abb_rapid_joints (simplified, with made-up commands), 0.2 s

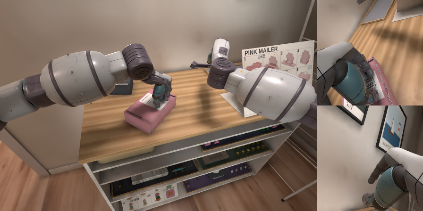R joints 99 42 -76 96 -15 -65 105, 979 -204 205, 82 -1 -57, 53 -36 77, 14, tips 21 34 153, 23 83 155, 9 54 93. L joints 102 39 -74 108 55 -70 41, 756 31 82, 0 0 -100, -89 46 0, 36, tips 21 -30 153, 29 -86 154, 6 -85 154. Torso joints 411. Base. Head 4 41. Camera 226 6 512, 75 5 -65, 7 -100 0
T_ROB_R: MoveAbsJ [98.9,42.1,-75.8,96.4,-14.6,-65.2,104.9], v10, fine, tool0;
T_ROB_R: g_MoveTo 14.5;
T_ROB_R: Set_thumb [21.4,33.5,153.1];
T_ROB_R: Set_index [23.2,82.6,154.7];
T_ROB_R: Set_middle [8.8,54.2,92.6];
T_ROB_L: MoveAbsJ [102.0,39.3,-74.2,108.1,54.8,-69.9,41.3], v10, fine, tool0;
T_ROB_L: g_MoveTo 35.8;
T_ROB_L: Set_thumb [21.1,-29.6,152.7];
T_ROB_L: Set_index [29.3,-86.1,154.3];
T_ROB_L: Set_middle [5.6,-85.4,153.9];
Set_torso [411.4];
Set_base [0.0,0.0,0.0];
Set_head [4.1,41.0];

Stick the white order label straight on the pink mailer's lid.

T_ROB_R: MoveAbsJ [99.0,41.9,-75.8,95.9,-14.5,-64.9,104.9], v10, fine, tool0;
T_ROB_R: g_MoveTo 14.7;
T_ROB_R: Set_thumb [21.3,32.8,152.8];
T_ROB_R: Set_index [23.1,82.5,154.7];
T_ROB_R: Set_middle [8.8,54.0,92.9];
T_ROB_L: MoveAbsJ [101.1,39.4,-74.7,107.8,53.9,-69.0,41.3], v50, fine, tool0;
T_ROB_L: g_MoveTo 18.2;
T_ROB_L: Set_thumb [22.2,-36.6,151.7];
T_ROB_L: Set_index [29.3,-82.2,153.3];
T_ROB_L: Set_middle [5.6,-83.5,153.9];
Set_base [0.0,0.1,0.0];
Set_head [4.2,41.0];
